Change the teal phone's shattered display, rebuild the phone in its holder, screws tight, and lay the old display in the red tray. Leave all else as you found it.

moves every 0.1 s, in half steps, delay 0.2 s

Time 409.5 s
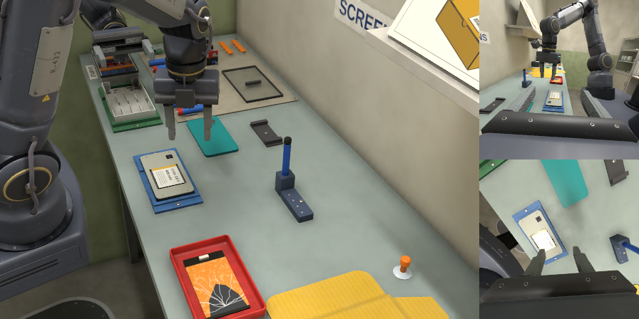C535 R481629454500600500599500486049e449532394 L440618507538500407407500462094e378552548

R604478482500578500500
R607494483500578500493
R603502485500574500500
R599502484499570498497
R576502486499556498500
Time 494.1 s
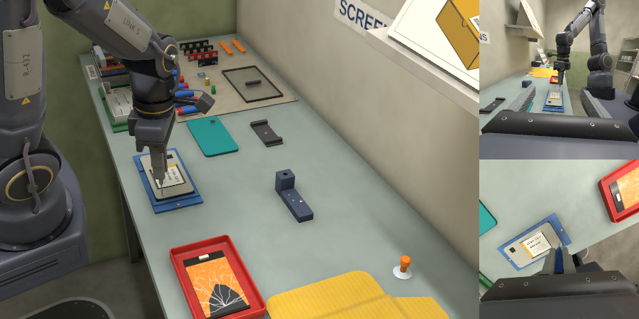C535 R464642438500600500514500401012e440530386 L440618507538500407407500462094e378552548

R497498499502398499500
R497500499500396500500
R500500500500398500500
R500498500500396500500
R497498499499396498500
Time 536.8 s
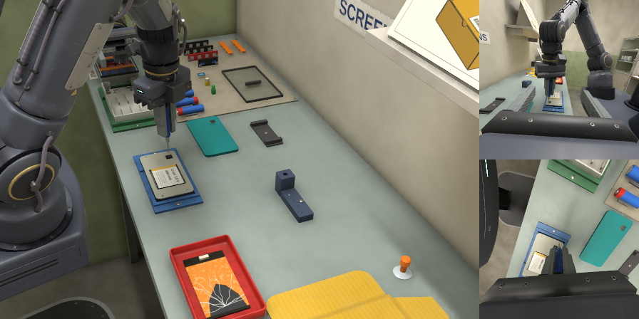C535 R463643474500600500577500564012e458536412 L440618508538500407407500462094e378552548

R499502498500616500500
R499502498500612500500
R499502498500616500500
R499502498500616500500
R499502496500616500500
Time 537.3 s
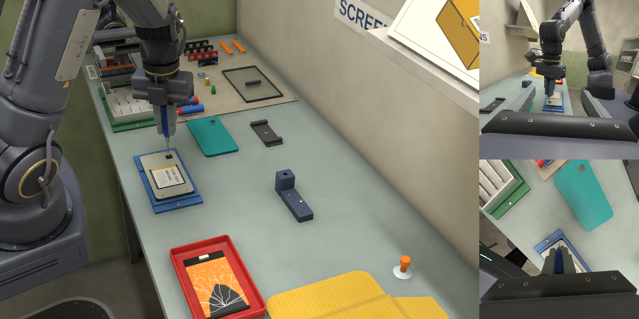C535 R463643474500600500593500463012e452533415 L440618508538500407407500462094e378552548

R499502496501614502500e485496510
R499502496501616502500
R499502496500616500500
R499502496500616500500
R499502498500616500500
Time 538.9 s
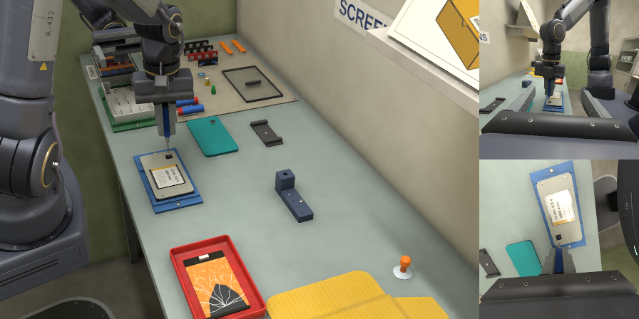C535 R463643474500600500402500479012e436530424 L440618508538500407407500462094e378552548

R499496498500418500500
R499498498500400500500
R499498498500396500500
R499498498500398500500
R500500500500396500500
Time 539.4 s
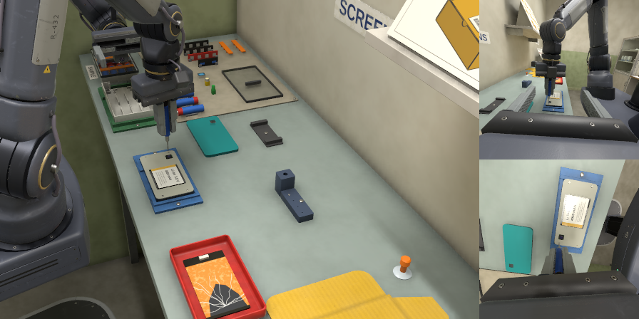C535 R463642474500600500432500427012e441530421 L440618508538500407407500462094e378552548

R500500500500398500500
R499498498500396500500
R499498498500400500500
R499500498500398500500
R497500499500396500500
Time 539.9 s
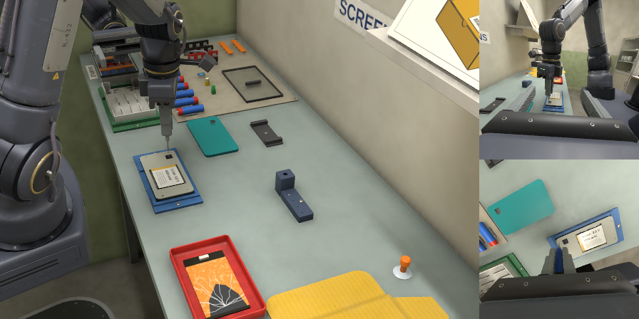C535 R463642474500600500523500403012e447532417 L440618508538500407407500462094e378552548

R497498499500396500500
R499498498500400500500
R499498498500400500500
R497500499500396500500
R497500499502402499500
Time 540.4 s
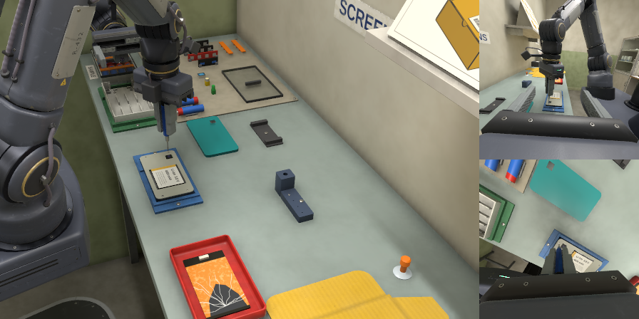C535 R463642474500600500593500464012e453534414 L440618508538500407407500462094e378552548

R499504498502442499500
R499506498500490500500
R499506498500544500500
R499502498500592500500
R499504498500612500500
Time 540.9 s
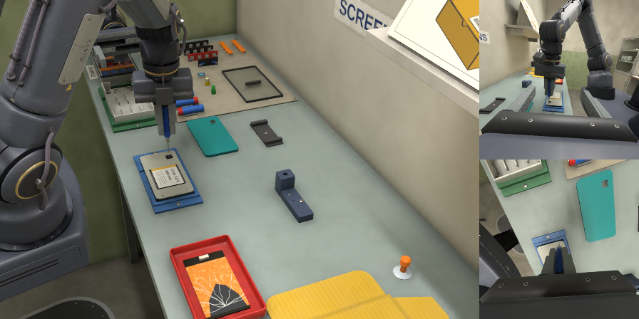C535 R463643474500600500599500513012e455535414 L440618508538500407407500462094e378552548

R499504498500616500500
R499504498500618500500
R499506496500620500500
R499506496502620499500
R499506496502618499500
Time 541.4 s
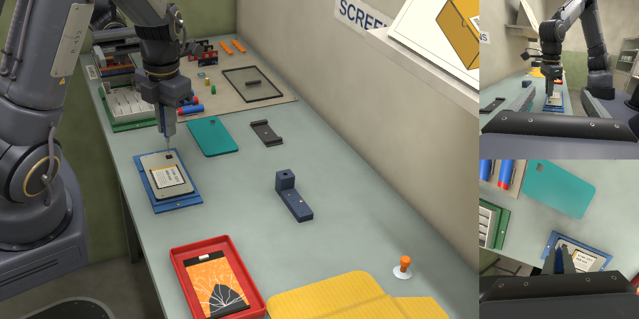C535 R463643474500600500562499422012e449532417 L440618508538500407407500462094e378552548

R499506498501618502500
R499506498501618502500
R497506497500618500500
R497504497502616499500e478496517
R497506497502620499500
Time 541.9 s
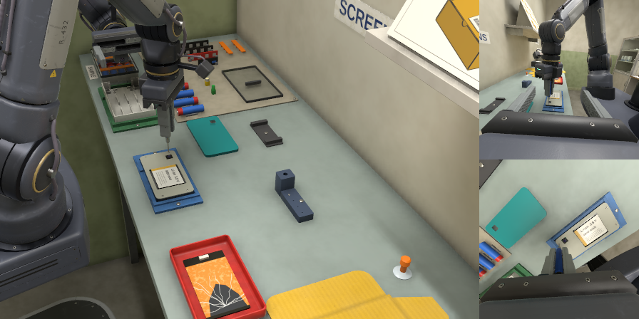C535 R463643474500600500459500409012e442530421 L440618508538500407407500462094e378552548

R499506498500616500500
R499506498500616500500
R499506498502610499500
R499504498502570499500
hold
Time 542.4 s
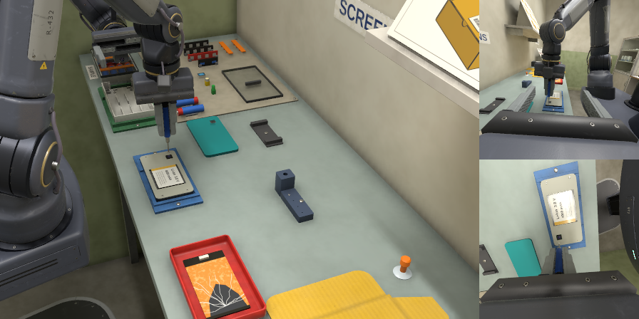C535 R463643474500600500400500493012e434529426 L440618508538500407407500462094e378552548

R499504498500506500500
hold
hold
R499500498
R499496496502494499500
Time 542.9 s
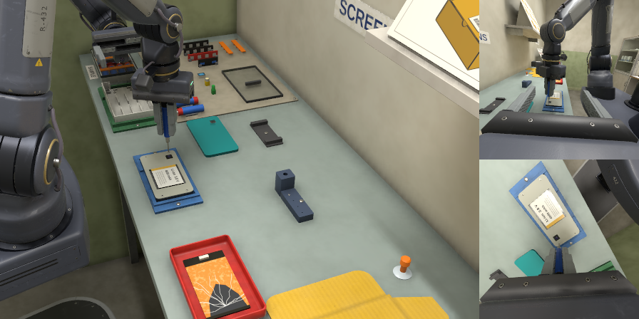C535 R463643474500600500401500514012e433529427 L440618508538500407407500462094e378552548

R499496498502454499500
R499496498500408500500
R499498498500390500500
R501498497500386500500
R499498498500388500500
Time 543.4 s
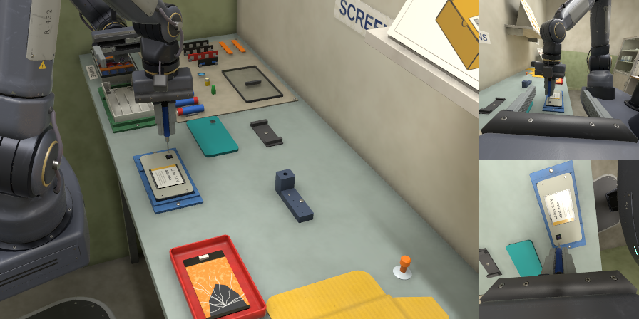C535 R463642474500600500410500457012e437529423 L440618508538500407407500462094e378552548

R499498498500388500500
R499500498500388500500
R499500498500388500500
R499498498500384500500
R499498498500384500500
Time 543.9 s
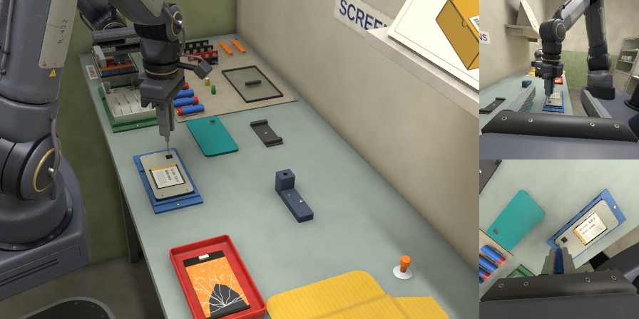C535 R463642474500600500494500400012e445531419 L440618508538500407407500462094e378552548

R498500501500386500500
R498500501500386500500
R499500498500386500500
R499498498500386500500
R497498497500384500500
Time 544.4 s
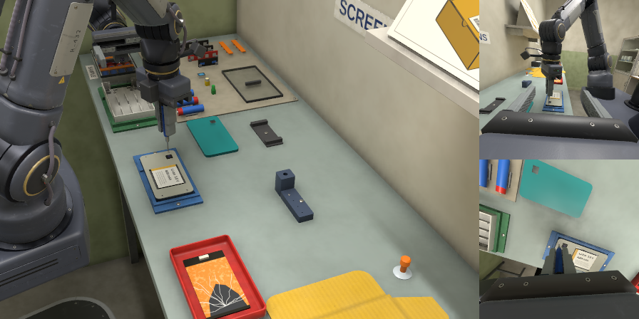C535 R463642474500600500586500449012e452533415 L440618508538500407407500462094e378552548

R497500497500394500500
R499504498500434500500
R499506498500484500500
R499506498502546499500
R499506498502594499500
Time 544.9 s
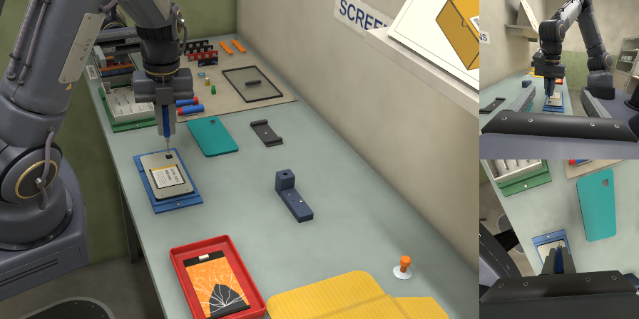C535 R463643474500600500598500518012e456535414 L440618508538500407407500462094e378552548

R499506498500612500500
R499506498498616501500
R499506498500620500500
R499506496500618500500
R499506496500618500500
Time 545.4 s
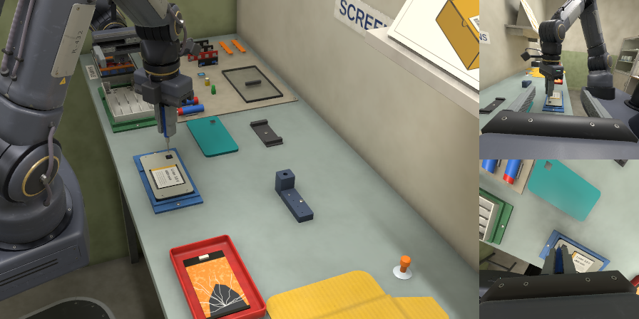C535 R463643474500600500570500429012e450532417 L440618508538500407407500462094e378552548

R499508496500618500500
R499508496500618500500
R499506496502616499500
R499506496502616499500
R499508496500616500500
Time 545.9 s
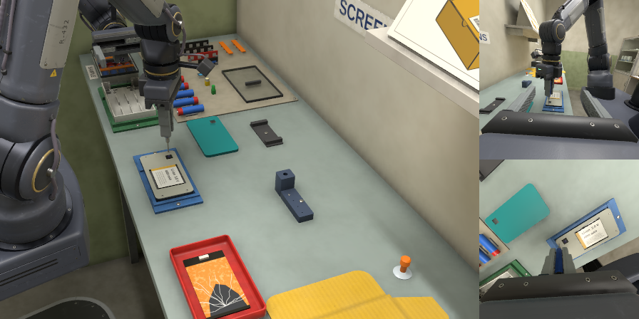C535 R463643474500600500468500405012e443530421 L440618508538500407407500462094e378552548

R499508498500616500500e477500519
R499506498500618500500e475500520
R499506498502618499500
R499508498502610499500
R499506498502570499500
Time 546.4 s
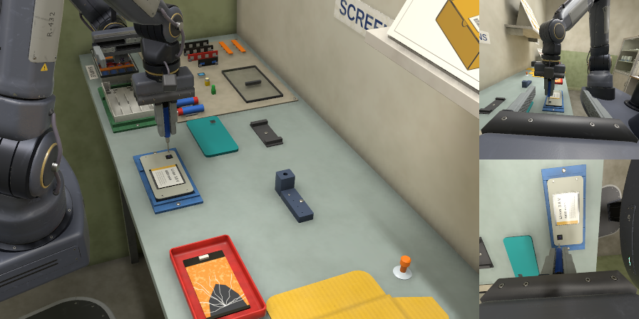C535 R463643474500600500401500484012e435530425 L440618508538500407407500462094e378552548

hold
R499506498500506500500
hold
hold
R499502498
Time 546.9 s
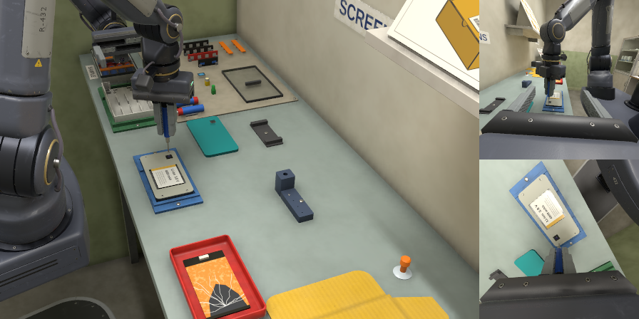C535 R463643474500600500401500514012e432529427 L440618508538500407407500462094e378552548

R499498498502502499500
R499490496
R500482496502498499500
R512480491500478500500
R526480484500454500500
R540484476500426500500
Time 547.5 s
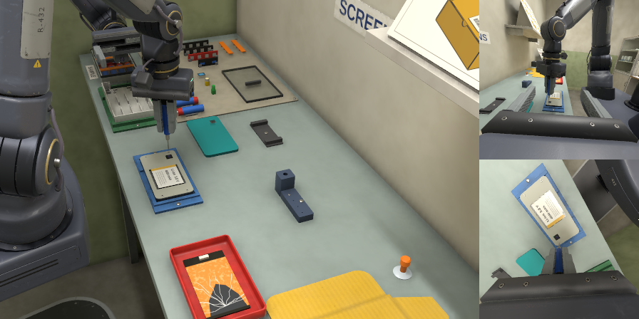C535 R464640473500600500400500507012e433529424 L440618508538500407407500462094e378552547

R551488470500406500500
R556494466500396500500
R558496465499392498500
R558498465499390498500
R558500465500390500500
